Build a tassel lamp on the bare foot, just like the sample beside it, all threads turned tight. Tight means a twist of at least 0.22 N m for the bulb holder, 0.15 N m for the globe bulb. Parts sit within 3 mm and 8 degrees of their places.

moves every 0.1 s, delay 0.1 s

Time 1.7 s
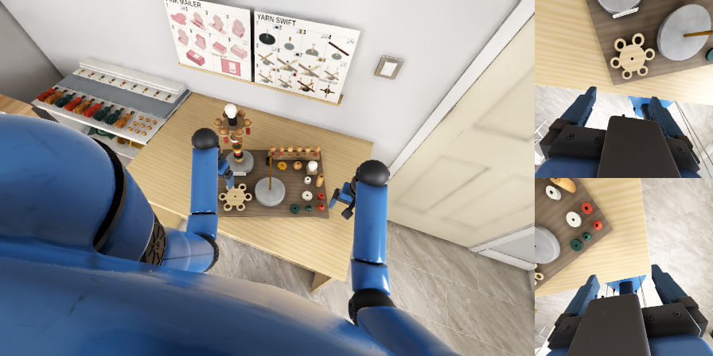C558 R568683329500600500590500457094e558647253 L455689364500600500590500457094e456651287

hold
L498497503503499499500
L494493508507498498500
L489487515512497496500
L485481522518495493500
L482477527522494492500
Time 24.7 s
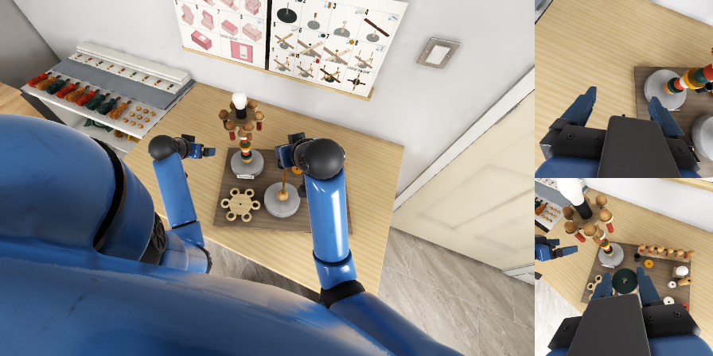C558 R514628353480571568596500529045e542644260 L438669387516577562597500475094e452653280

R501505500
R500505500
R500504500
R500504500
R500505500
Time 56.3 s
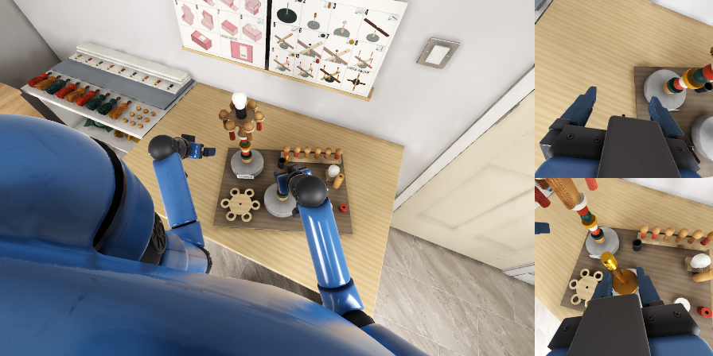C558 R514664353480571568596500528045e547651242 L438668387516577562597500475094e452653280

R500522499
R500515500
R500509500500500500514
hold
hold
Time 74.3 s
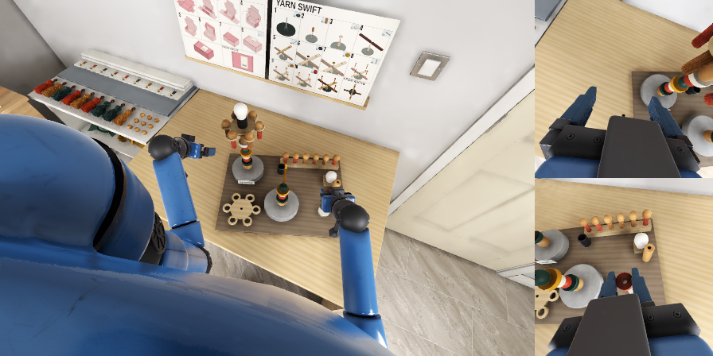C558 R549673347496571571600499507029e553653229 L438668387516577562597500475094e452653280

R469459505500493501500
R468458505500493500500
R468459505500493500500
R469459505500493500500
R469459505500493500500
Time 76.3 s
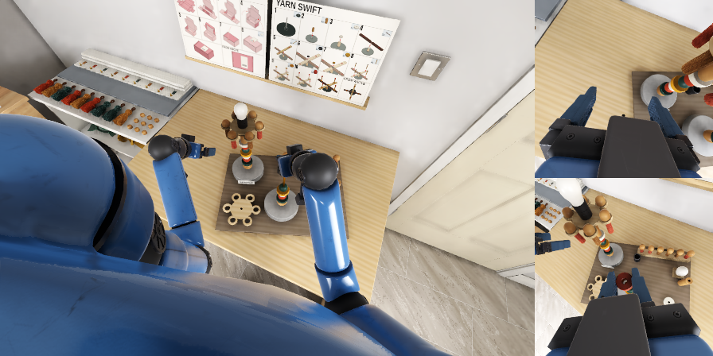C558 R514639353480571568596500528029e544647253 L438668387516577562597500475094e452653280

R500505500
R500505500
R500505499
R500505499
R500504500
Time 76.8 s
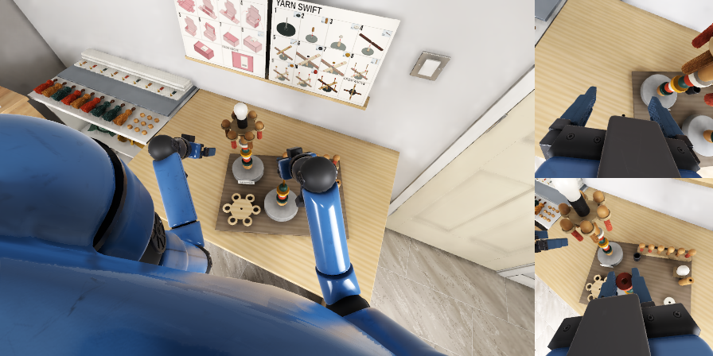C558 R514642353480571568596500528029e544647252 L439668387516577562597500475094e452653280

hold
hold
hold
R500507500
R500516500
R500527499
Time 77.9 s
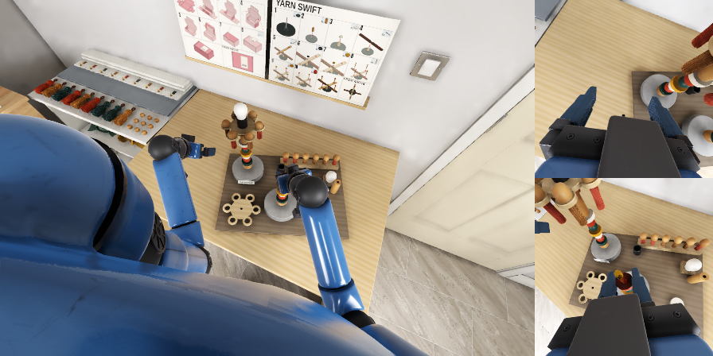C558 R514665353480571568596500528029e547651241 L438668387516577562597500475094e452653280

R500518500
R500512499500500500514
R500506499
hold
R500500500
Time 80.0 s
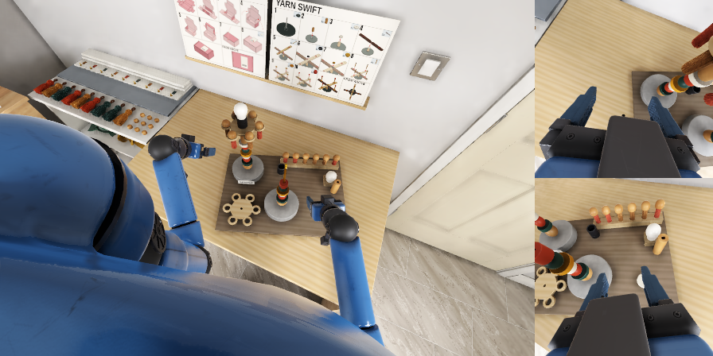C558 R550690343500570571600500500061e554654221 L439668387516577562597500475094e452653280

R523529509499510500500
R517521507500508500500
R511513504500505499500
R507508502
R503503501500501500500
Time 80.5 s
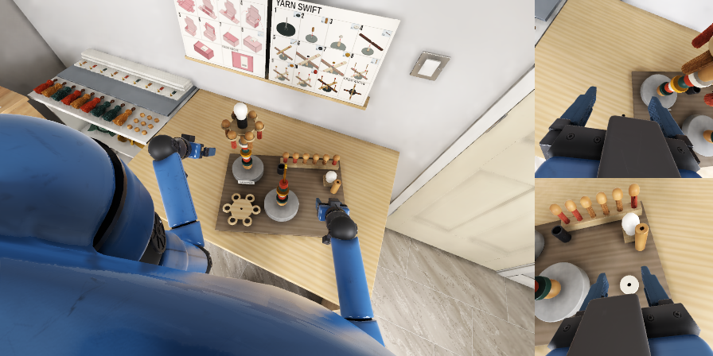C558 R558699346507571570600500490061e554653224 L439668387516577562597500475094e452653280

hold
hold
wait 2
R500508500
R500518500
R500525500
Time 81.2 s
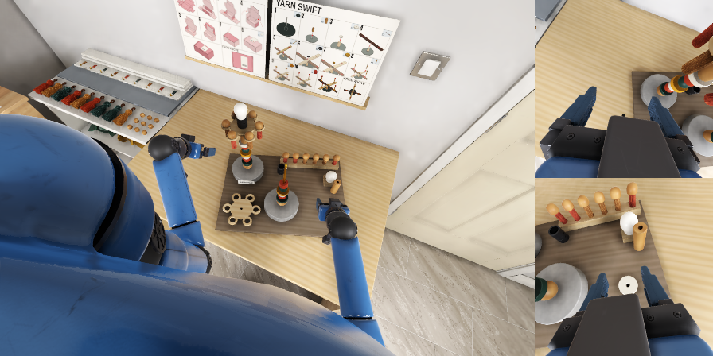C558 R558703346507571570599500490061e554653225 L439668387516577562597500475094e452653280

R500527500
R500524499
R500519499
R500510499
hold
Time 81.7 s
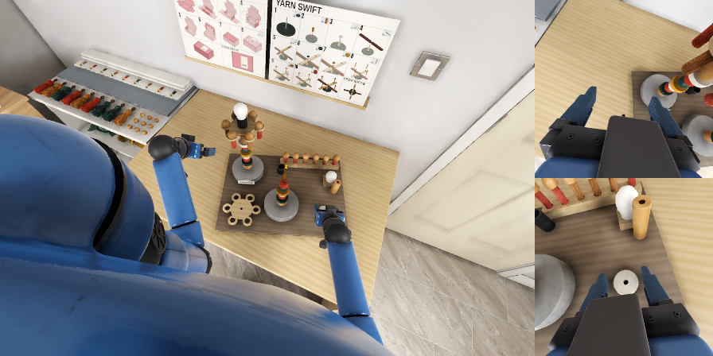C558 R558714346507571570599500490061e554653227 L438668387516577562597500475094e452653280

hold
R500500500500500500460
R500500500500500500460
R500500500500500500460
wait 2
R500499500500500500460
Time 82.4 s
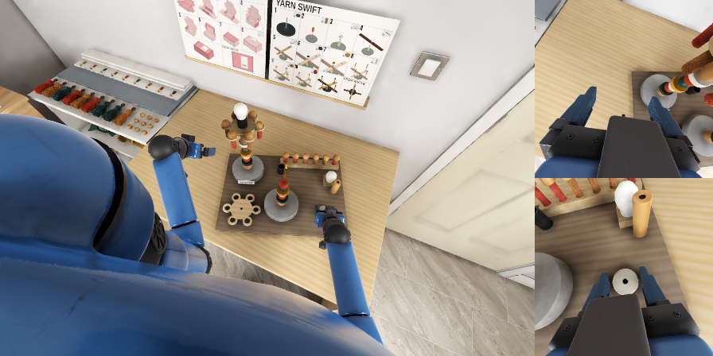C558 R558714346507571570599500490045e554653227 L439668387516577562597500475094e452653280

R500499500500500500490
R500500500500500500490
R500500500500500500490
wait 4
R500489500
R498477500
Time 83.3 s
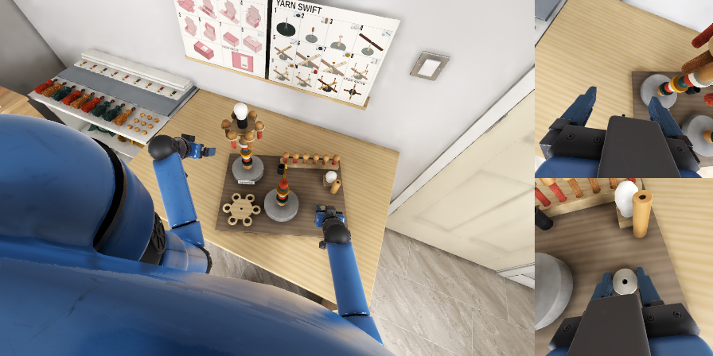C558 R558711346507571571599500490045e554653226 L438668387516577562597500475094e452653280

R492466499499498500500
R485457499499495500500
R480452500499493500500
R477452501499492500500
R476451501500491500500
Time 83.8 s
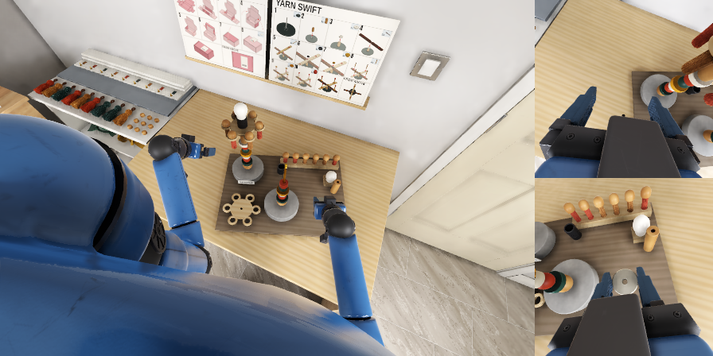C558 R548687346500572570600500501045e553653225 L439668387516577562597500475094e452653280

R475451501500491500500
R476452500499492500500
R476452500499492500500
R477451501499491500500
R476451501499491500500
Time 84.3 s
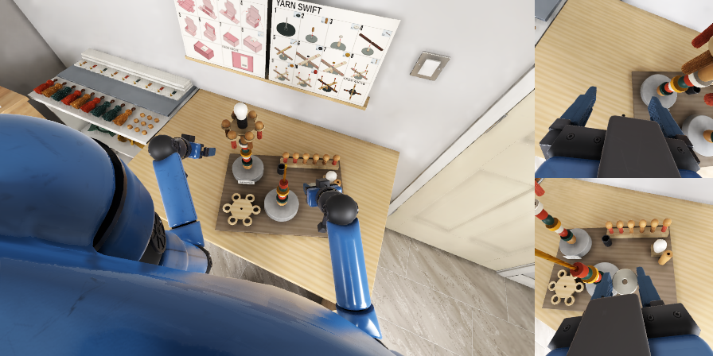C558 R535660346489573568599499517045e552653234 L439668387516577562597500475094e452653280

R476452501499492500500
R475453502499493500500
R473456510501494501500
R470462517503495501500
R469478516
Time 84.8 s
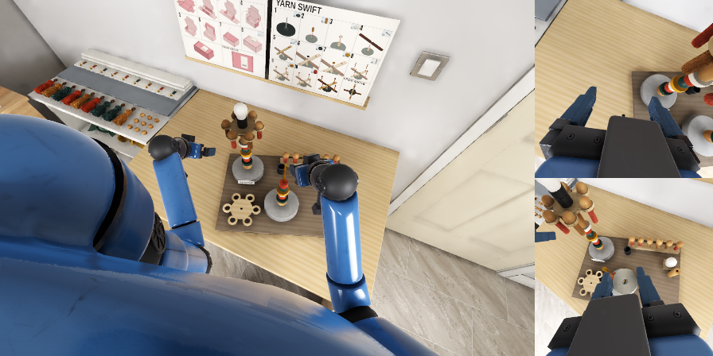C558 R522638350481572567596499528045e546648251 L438668387516577562597500475094e452653280

R472493511501499501500
R482502506
R493506502
hold
R501502499
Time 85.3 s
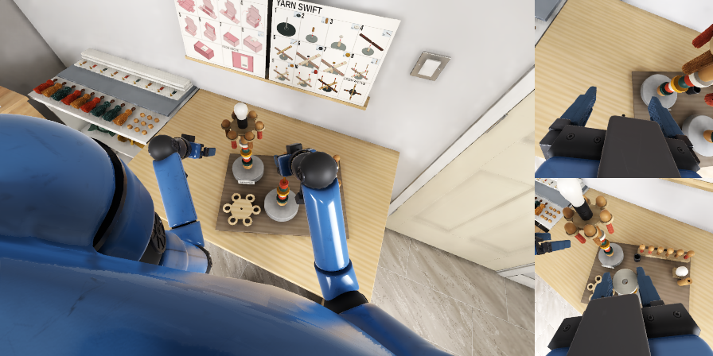C558 R514638353480571568596500529045e543646254 L438668387516577562597500475094e452653280

hold
hold
hold
R500501500
R501503500
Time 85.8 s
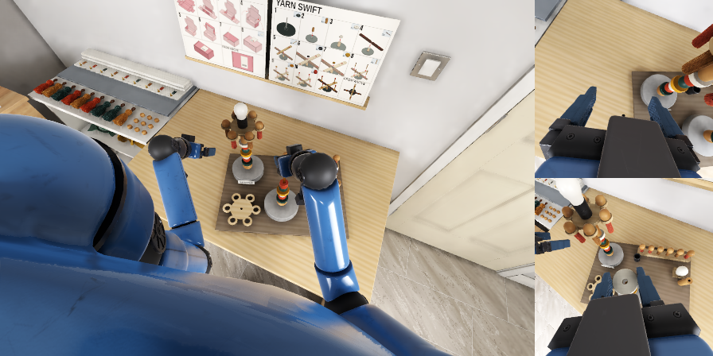C558 R514639353480571567596500529045e544647254 L439668387516577562597500475094e452653280

R501504500
R501505500
R500505499
R500505499
R500505500
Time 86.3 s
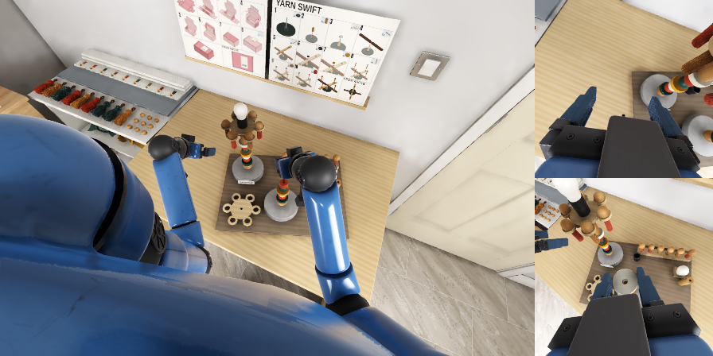C558 R514641353480570568596500529045e544647252 L439668387516577562597500475094e452653280

R500507500
R500500500500500500500
hold
R500497500500500500500
hold
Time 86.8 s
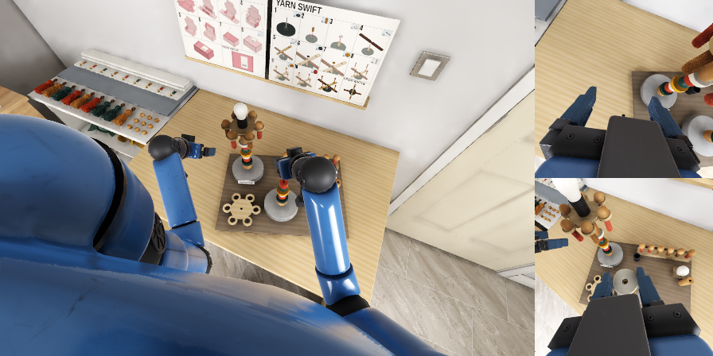C558 R514641353480571568596500529045e544647252 L439668387516577562597500475094e452653280

hold
hold
hold
R500501499
R500503499
R500504500
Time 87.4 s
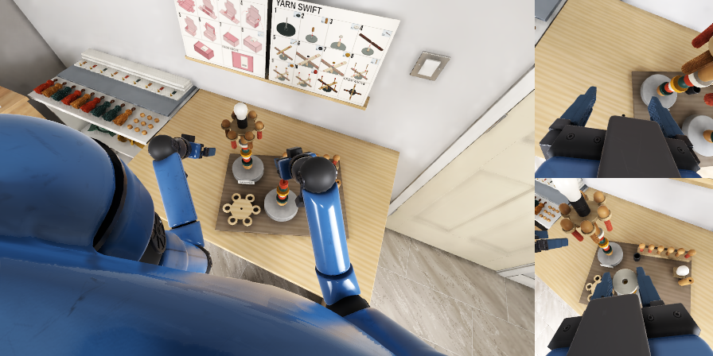C558 R514641353480571568596500529045e544647251 L439668387516577562597500475094e452653280

R500504500
hold
hold
R500500500
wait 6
R500509500
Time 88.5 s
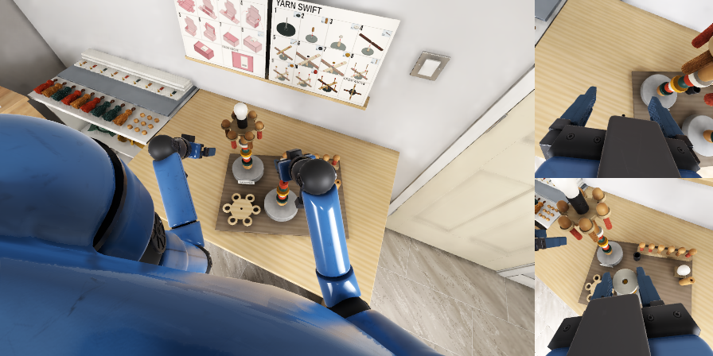C558 R514643353480571568596500529045e544648251 L439668387516577562597500475094e452653280

R500520500
R500531500
R500538500
R500538500
R500532500
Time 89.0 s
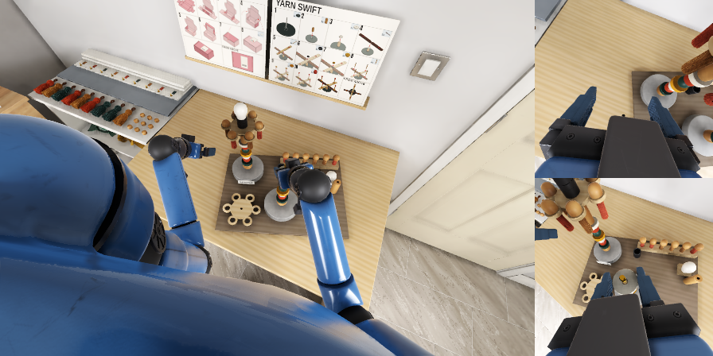C558 R514657353480571568596500529045e547650243 L438668387516577562597500475094e452653280

R500522500
R500514499500500500513
R500507499
R500502500
hold
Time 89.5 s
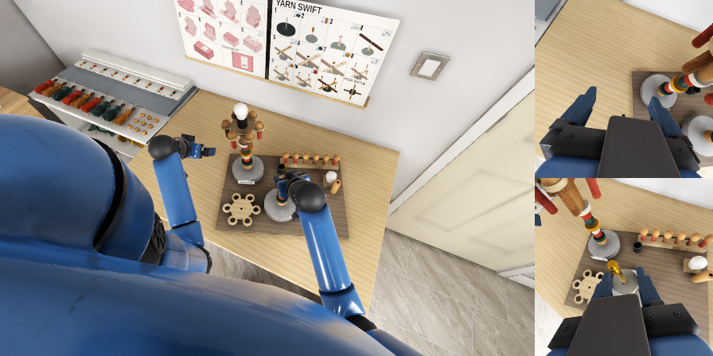C558 R514667353480571568596500529058e547651241 L439668387516577562597500475094e452653280

hold
hold
R502493494
R505487488500500500484
R517488487
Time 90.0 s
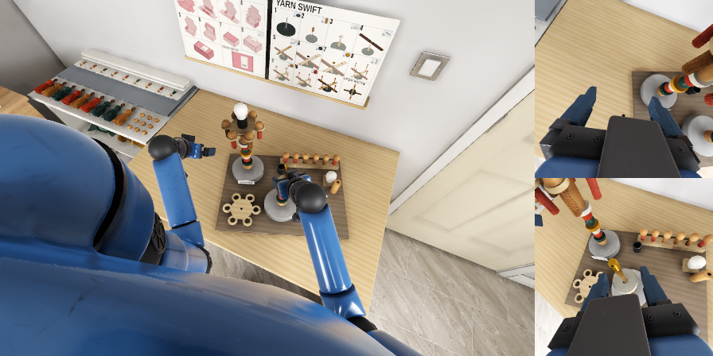C558 R516663350480570568596500529058e548651239 L439668387516577562597500475094e452653280

R530492489
R539499496500499500500
R545508503
R547513508
R545515511500501500500
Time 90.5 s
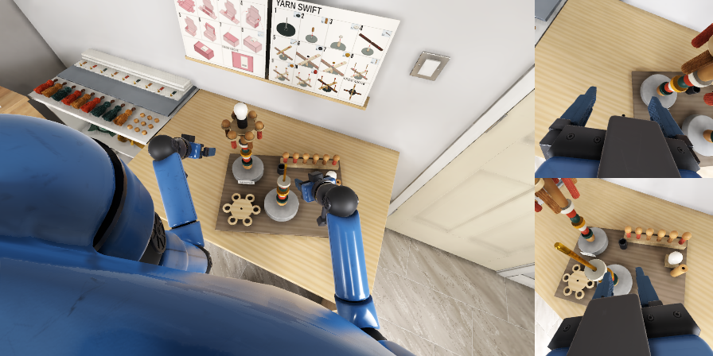C558 R536665350479571568596500530042e553652235 L438668387516577562597500475094e452653280

R542518515501502500500
R540521518500504499500
R537523521500505499500
R535525523500505500500
R533526524500505500500
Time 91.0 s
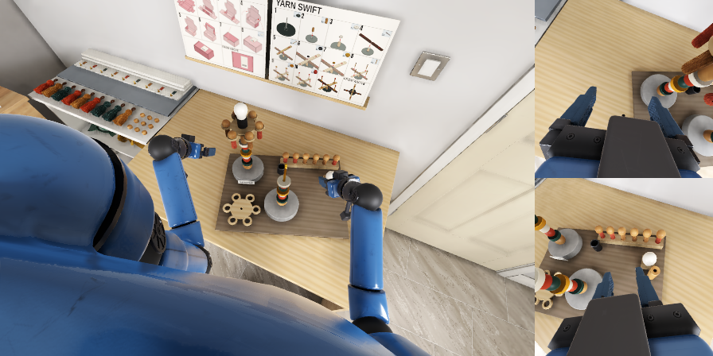C558 R559678361484570569597500523042e557651242 L439668387516577562597500475094e452653280

R531525524499505499500
R526521520499505499500
R519515514500504500500
R512510509
R507505505500502500500
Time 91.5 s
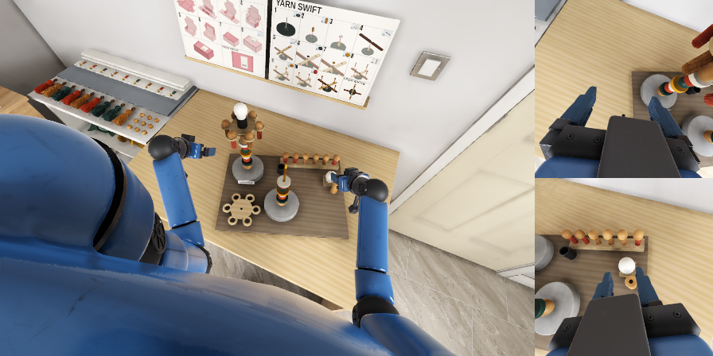C558 R570687369488571569599500517042e560648250 L438668387516577562597500475094e452652280

R503502502
R501501500
hold
R500499500
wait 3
R500508500
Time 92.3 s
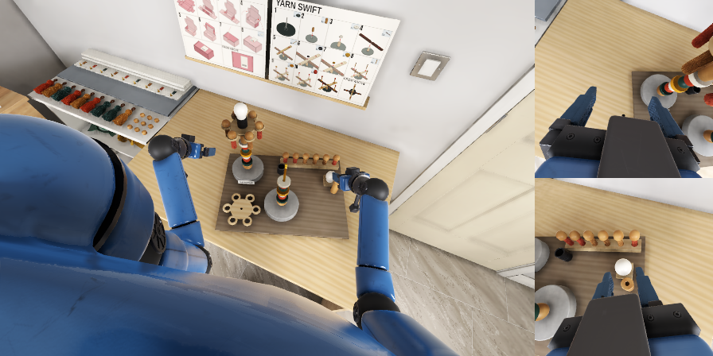C558 R571688370489571570599500515042e560648251 L438668387516577562597500475094e452653280

R500518500
R500525500
R500527500
R500524500
R500518499
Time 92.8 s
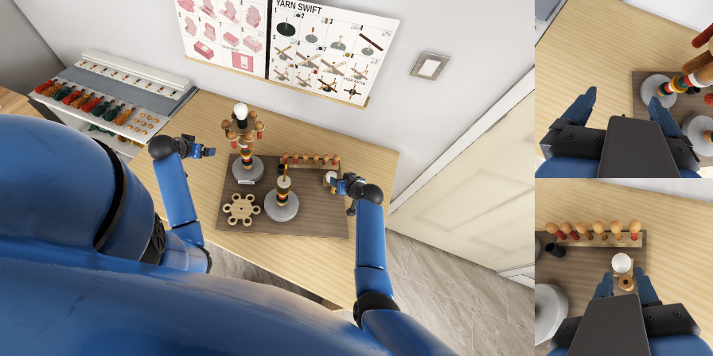C558 R571699370489571569599500515042e561648252 L438668387516577562597500475094e452653280

R500510499
hold
hold
R500499500500499499460
R500499500500499499460
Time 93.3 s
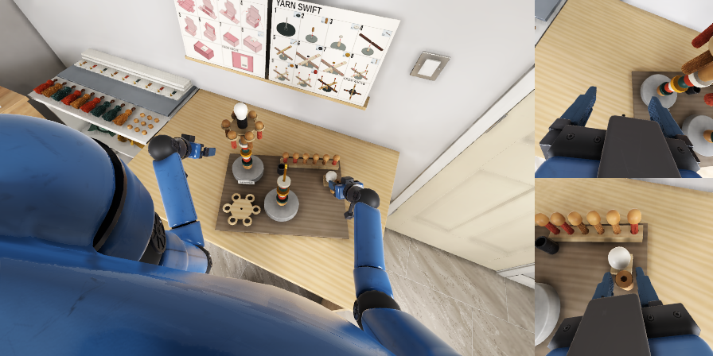C558 R571703370489571570599500516042e561647252 L439668387516577562597500475094e452653280

R500500500500500500460
hold
R500500500500500500471
R500499500
hold
hold
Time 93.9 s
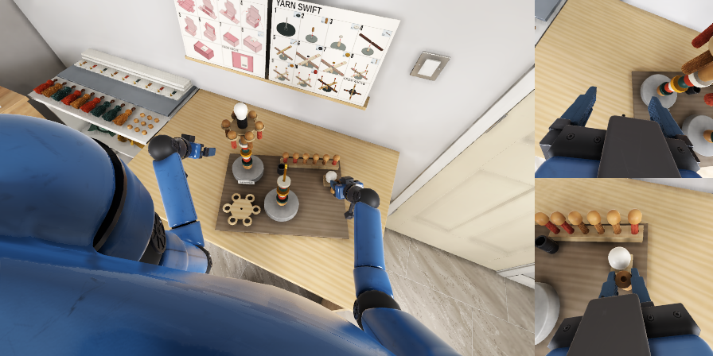C558 R571703370489571570599500516027e561647252 L438668387516577562597500475094e452653280

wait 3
R500490500
R498479499
R490468497
R481462494500499500500
R475459492500498500500
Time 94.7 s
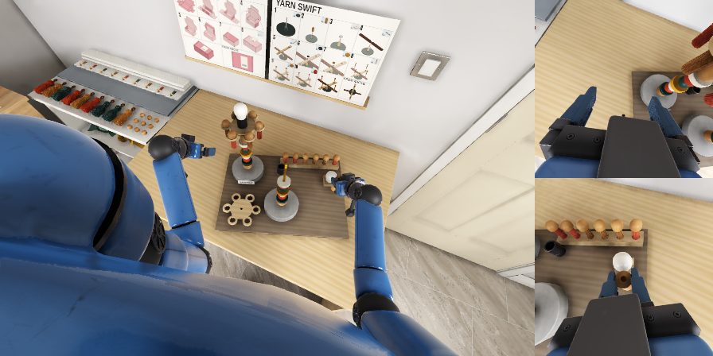C558 R568692369489571569599499516027e559649249 L438668387516577562597500475094e452653280

R471458492501498500500
R469459491500497501500
R469459491500497501500
R470458491500498500500
R470459491500498500500
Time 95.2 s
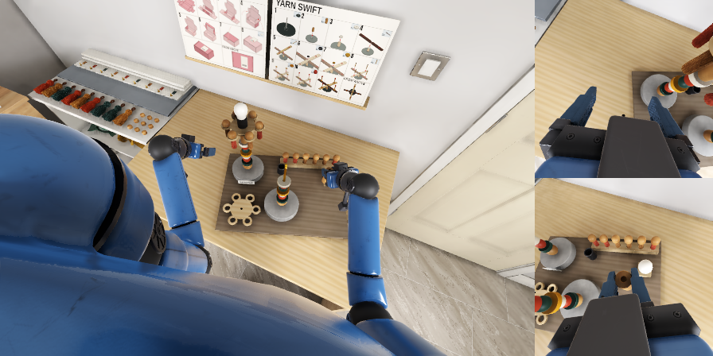C558 R552670364486571569598500520027e555650247 L438668387516577562597500475094e452653280

R470459492500497500500
R470458492
R470458491500498501500
R470459491500497501500
R470459491500497500500
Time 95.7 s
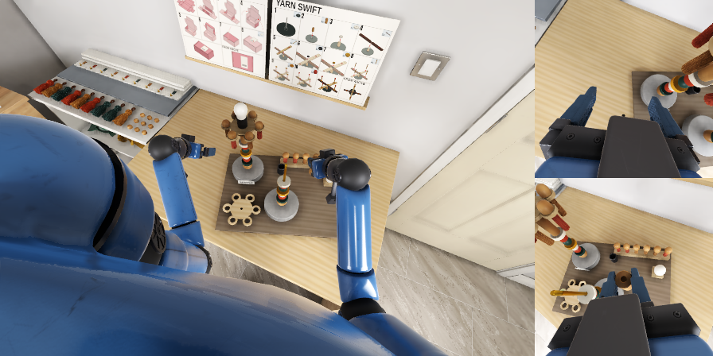C558 R536647359483571569597500524027e551648252 L439668387516577562597500475094e452653280

R470459491500498500500
R470459491500498500500
R470462491500498500500
R471476492500498500500
R474492493
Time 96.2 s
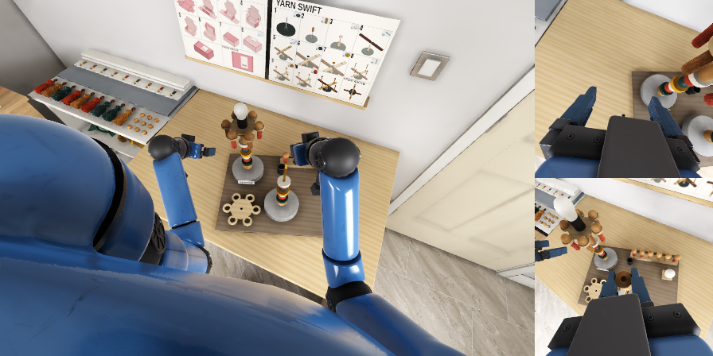C558 R518625354481571568596500528027e543643262 L439668387516577562597500475094e452653280

R484503495
R494506498
R499505499
hold
hold
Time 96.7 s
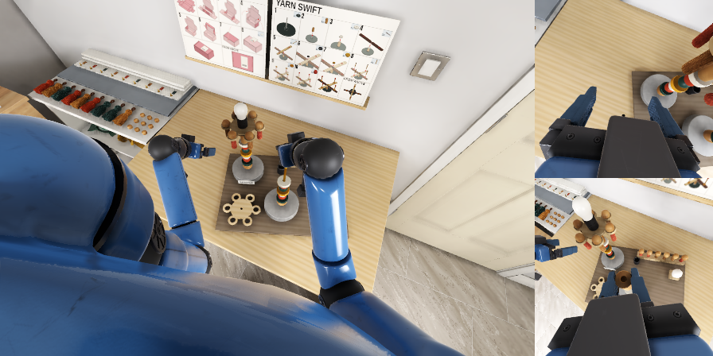C558 R513627353480571568596500528027e541643260 L438668387516577562597500475094e452653280

hold
hold
R501501500
R502503501
R502504501
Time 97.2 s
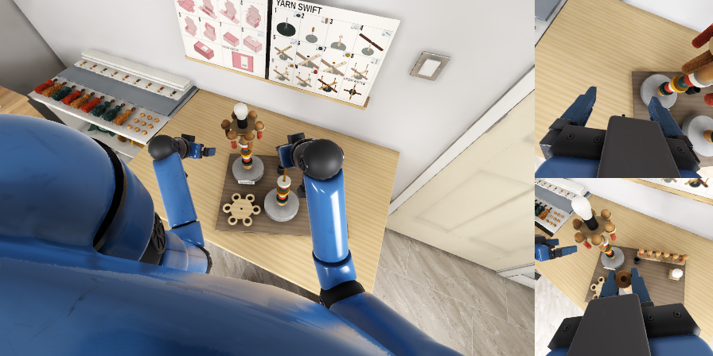C558 R514628353480571568596500528027e542644260 L439668387516577562597500475094e452653280

R501504500
R500504499
R500505499
R500505500
R500505500
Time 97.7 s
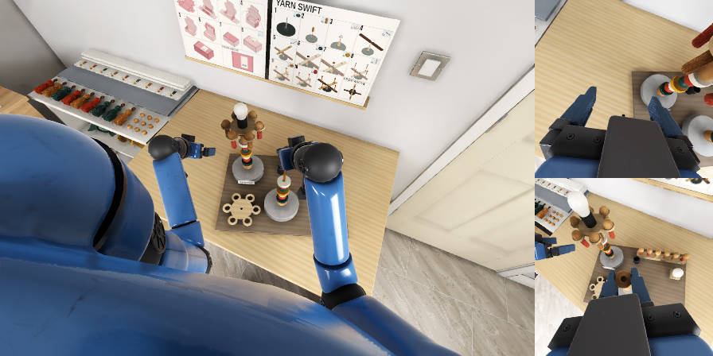C558 R514631353480571568596500528027e542645258 L439668387516577562597500475094e452653280

R500503500
hold
R500500500
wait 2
R500508500
R500518500
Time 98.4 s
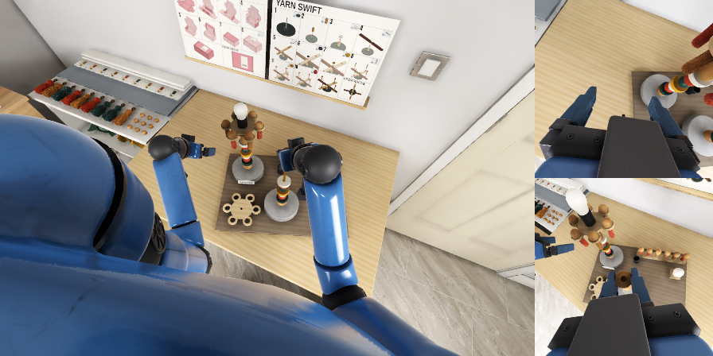C558 R514633353480571568596500528027e543645257 L439668387516577562597500475094e452653280

R500528500
R500535500
R500533500
R500527500
R500519500
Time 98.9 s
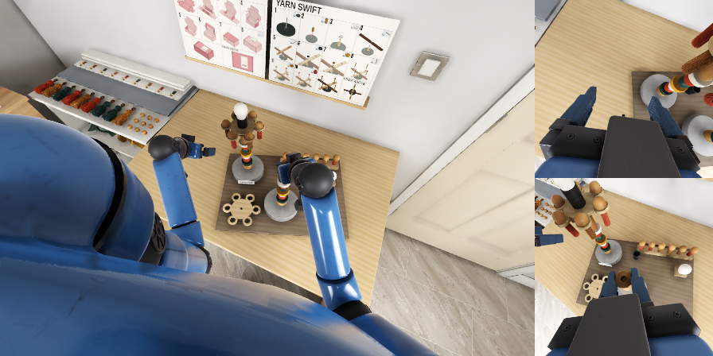C558 R514649353480571568596500528027e545649248 L438668387516577562597500475094e452653280

R500512500500500500514
R500506500
R500502500
hold
hold
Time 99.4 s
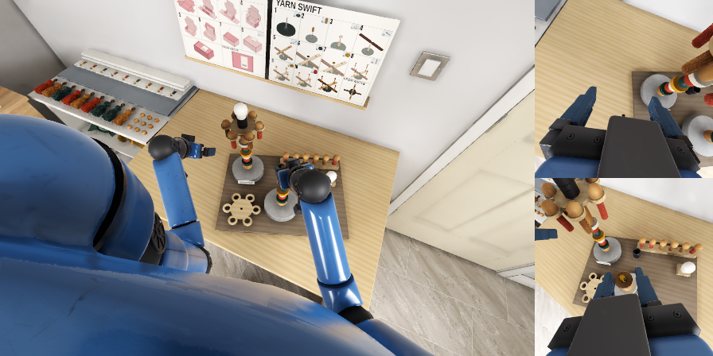C558 R514653353480571568596500528041e546649246 L439668387516577562597500475094e452653280

hold
R502493493 L508505496498502501460
R505487487 L517512491496503501460
R513487482 L527520486494505502460
R522492480 L534525482492507503500
R530508486500501500500 L540527480491508503500
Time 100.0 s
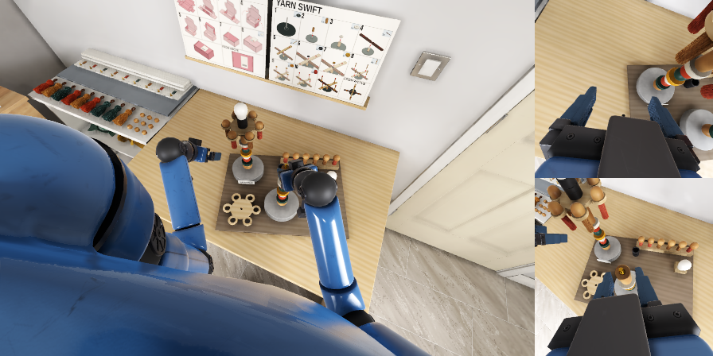C558 R520648346480571568596500528041e548651242 L449676382518582554595501468079e455653276

R535524495 L542528480491508503472
R538531499500501501500 L543527482492508503500
R538532500 L544524483493508503500
R537532500500502500500 L544519486494508502500
R537531499 L541515488496507501500
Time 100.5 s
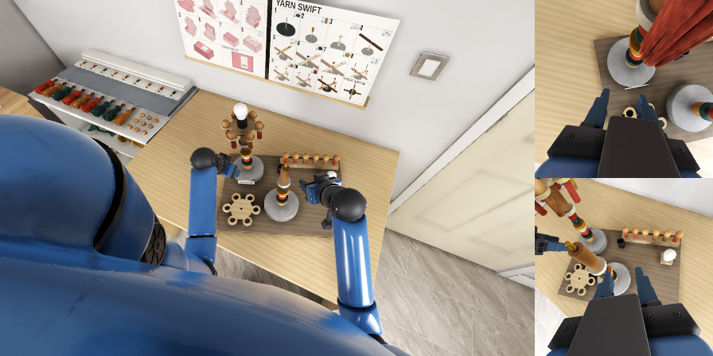C558 R539663344481570568596501526041e553653231 L473690372519590539589501454051e457653271

R536529499 L531510491497505501500
R533527499500501499500 L523507494498503500500
R525521499 L523506497498503500500
R517514500500501500500 L528507498497503501500
R508507500 L536508503495502503500
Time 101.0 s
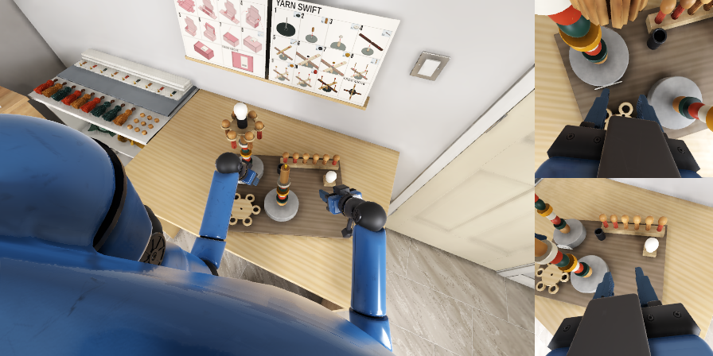C558 R555676344482570569597500525041e555653227 L489695369520592533585500448051e458653273

L542509511492500504500
R501500500 L541507522489497505500
L535504530487494506500
L529502536487492506500
L524500537487491506500
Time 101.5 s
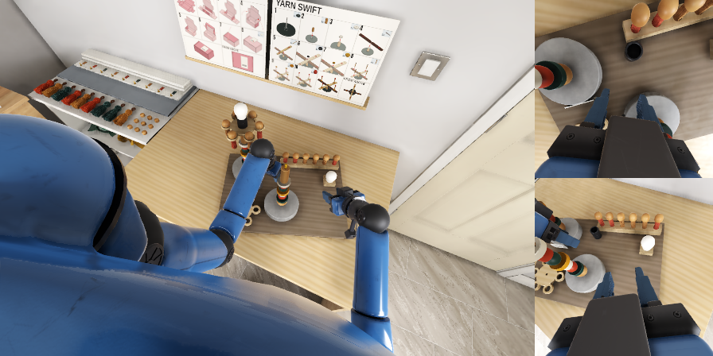C558 R556677344482570569597500525041e554653226 L507698379510598516588499453051e471646300

L518499531489492506500
L514499523492494505500
L509500515494496503500
L505499508497498501500
L502500503499499500500
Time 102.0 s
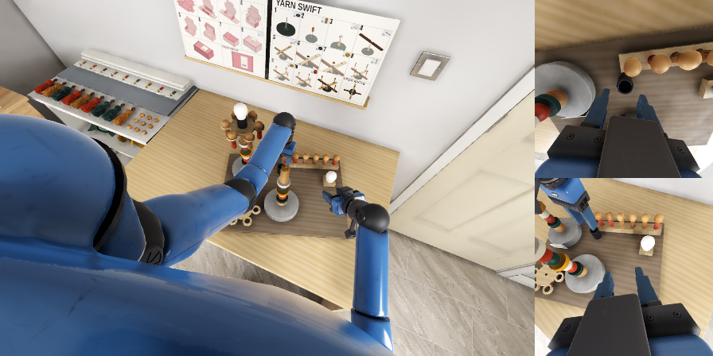C558 R556677344482570569597500525041e554653226 L516698393500600500593500464051e482631321

hold
hold
hold
hold
L500508500
L500517500
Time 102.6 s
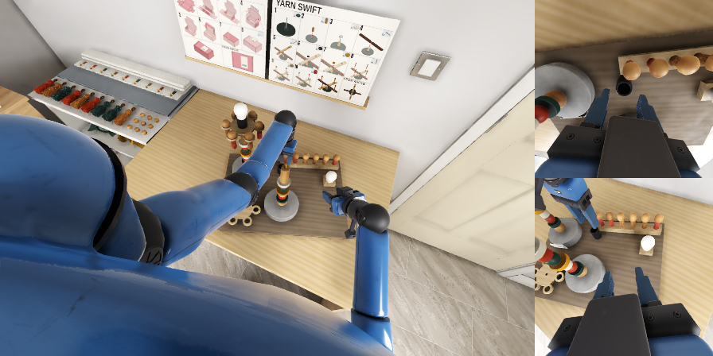C558 R556677344482570569597500525041e554653226 L516699393500600500593500464051e482630322

L500524500
L500527500
L500524500
L500518500
L500509500
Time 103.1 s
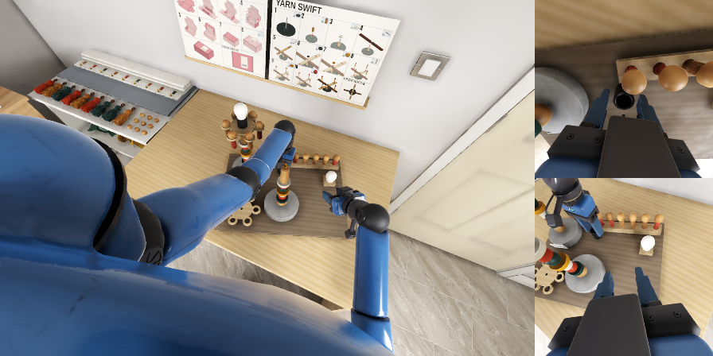C558 R556677344482570569597500525041e554653226 L516713393500600500593500464051e484626325

hold
hold
L500500500500500500492
L500500500
hold
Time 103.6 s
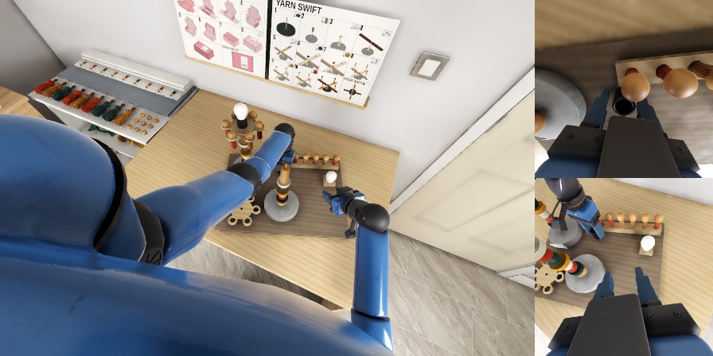C558 R556677344482570569597500525041e555653227 L516713393500600500593500464044e484626326

L500500500500500500492
hold
L500499499500500500492
hold
hold
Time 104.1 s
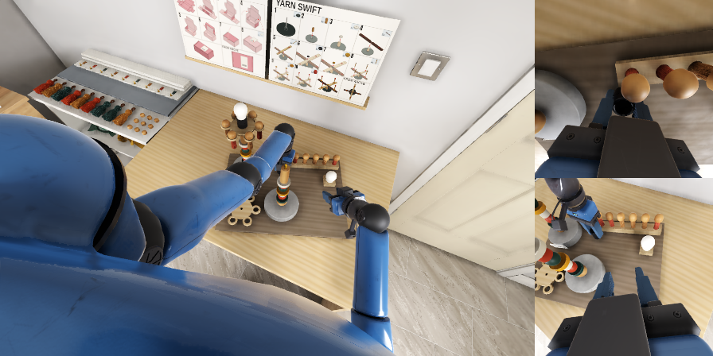C558 R556677344482570569597500525041e555653226 L516713393500600500593500464035e484626326

hold
hold
L500490501
L500478500
L500466500
L500456501
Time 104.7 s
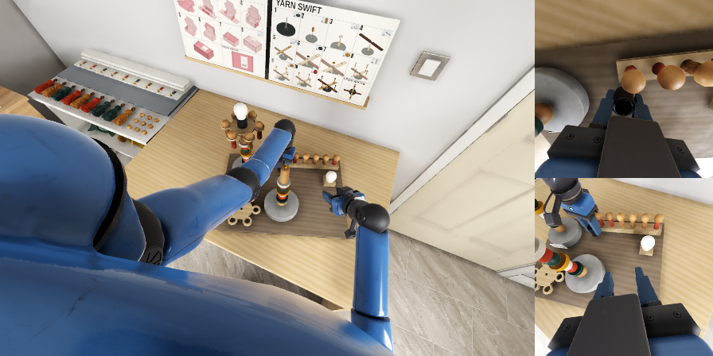C558 R556677344482571569597500525041e554653226 L516705393500600500593500464035e483629322

L501451504500500500500
L502450507501500500500
L503450511502499500500
L503450515502499499500
L504451517502500499500
